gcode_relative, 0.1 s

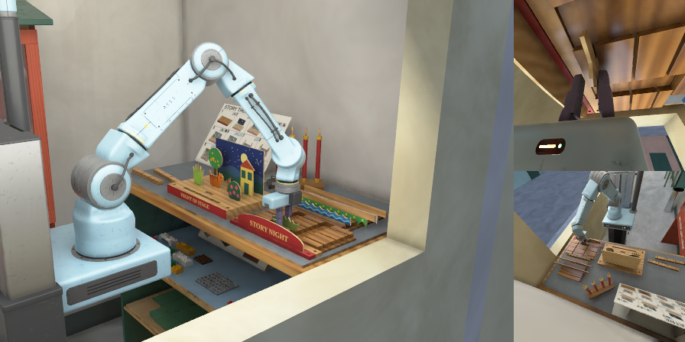R 526 -173 52, 0 0 -100, 100 -1 0, 22. Camera -467 -1150 603, 64 71 -28, 75 -67 1

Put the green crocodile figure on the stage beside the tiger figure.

G91 G1 X0.0 Y0.0 Z0.0 A0.0 B0.0 C0.0 S0.0
